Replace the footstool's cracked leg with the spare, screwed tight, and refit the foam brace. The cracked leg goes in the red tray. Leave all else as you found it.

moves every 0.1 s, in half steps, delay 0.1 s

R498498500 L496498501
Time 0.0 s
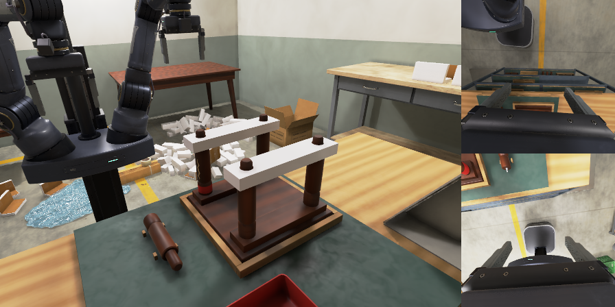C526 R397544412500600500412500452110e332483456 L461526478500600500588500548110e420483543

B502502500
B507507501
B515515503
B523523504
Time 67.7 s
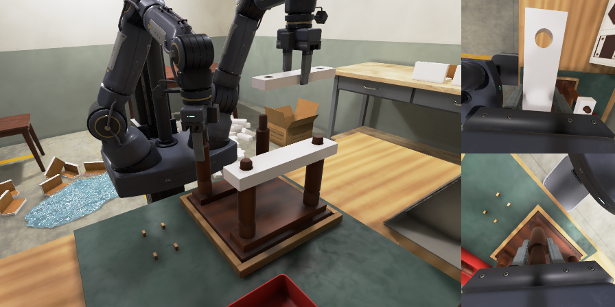C526 R479569393500600500517500599035e440488457 L541536432500600500553500415054e516484506

hold
hold
R496498503500494500500
R496498503500466500500
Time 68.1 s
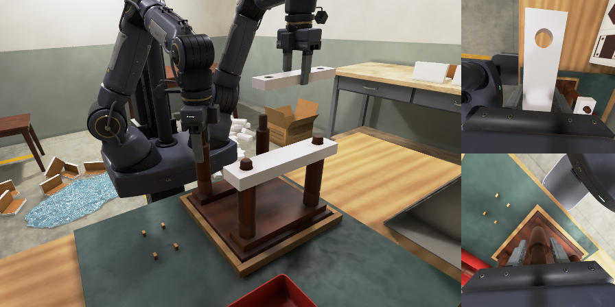C526 R479569393500600500517500598048e440488457 L541536432500600500553500415054e516484506

R496500501500432500500
R496500499500406500500
R498498500500392500500e467482466
R498498500500388500500
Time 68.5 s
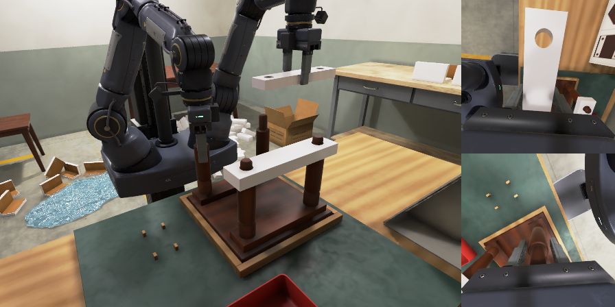C526 R479570393500600500474500597048e435485453 L541536432500600500553500415054e516484507

R498498500500388500500
R496498501500388500500
R498498500500386500500
R498500502500384500500
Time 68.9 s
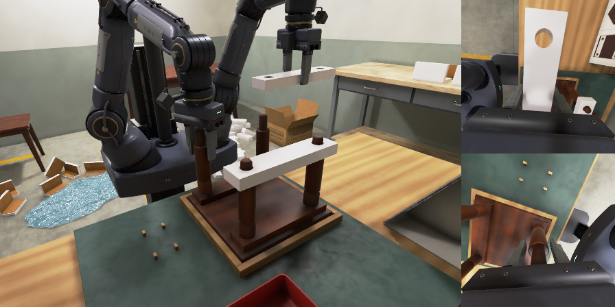C526 R479569393500600500412500548048e428482445 L541536432500600500553500415054e516484507

R498500502500386500500
R496498501500388500500e478496472
R496498501500386500500
R498498500500386500500
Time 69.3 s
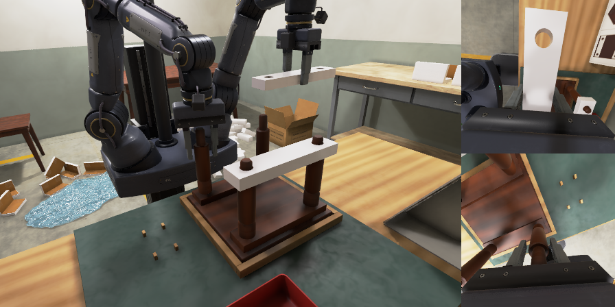C526 R479569393500600500406500467048e422481438 L541536432500600500553500415054e516484507

R498498500502388500500
R498498500500388500500
R498500502500388500500
R498500502500388500500e490502482
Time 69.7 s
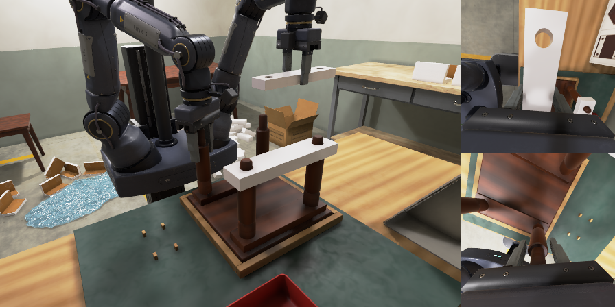C526 R479569393500600500461500408048e417481431 L541536432500600500553500415054e516484507

R498498500500386500500
R498498500500386500500
R496498503500388500500
R496500503500384500500
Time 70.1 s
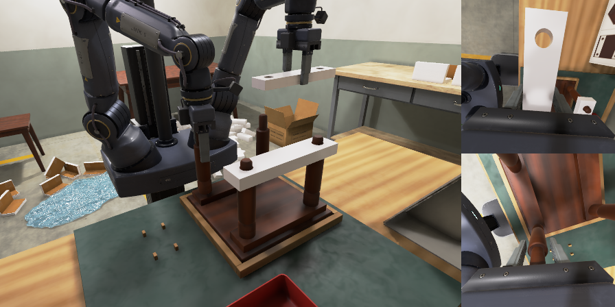C526 R479569393500600500541500409048e415482427 L541536432500600500553500415054e516483507

R498500500500386500500
R498500500500386500500e492504483
R498498500500386500500
R498498502500388500500
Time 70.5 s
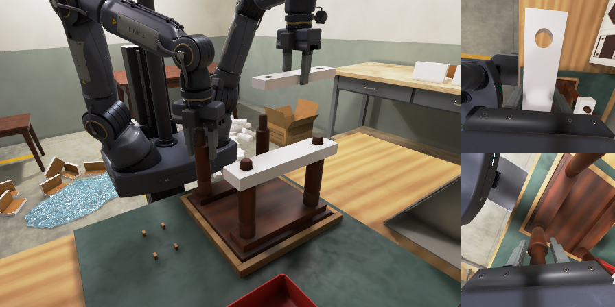C526 R479570393500600500595500470048e412482423 L541536432500600500553500415054e516483507

R498498500502390500476
R498498500500396500500
R498500500500414498500
R498500502500448498500
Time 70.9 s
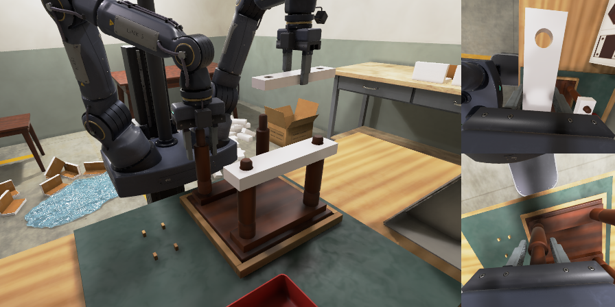C526 R479569393500600500589500546048e410484419 L541536432500600500553500415054e516483507

R498498502500482500500
hold
R498498502500500500500
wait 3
R498500502500506500500
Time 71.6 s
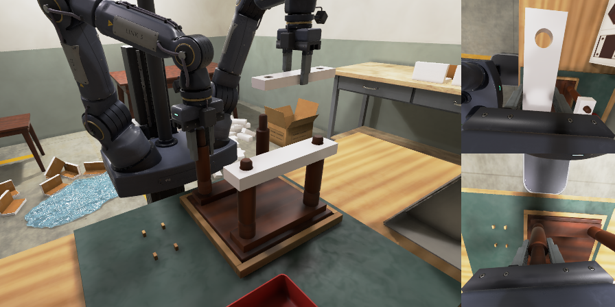C526 R479570393500600500575500566035e410484418 L540536432500600500553500415054e516483507

R498500502500534500500e508498511
R498500502500568500500
R498500502500594500500
R498500502500606500500
